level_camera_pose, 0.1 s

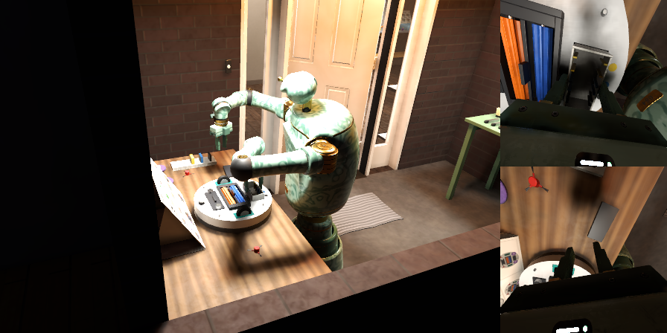R -123 840 1715, 0 100 -1, 67 1 74, 36. L 39 923 1462, 1 100 -1, 93 -1 37, 57. Base. Camera 1022, 1 49 87, 100 -3 0
R469710679500600499567501574036 L510731616501600499593499537057 B500500500

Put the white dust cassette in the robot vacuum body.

L510731616501600499593499537047
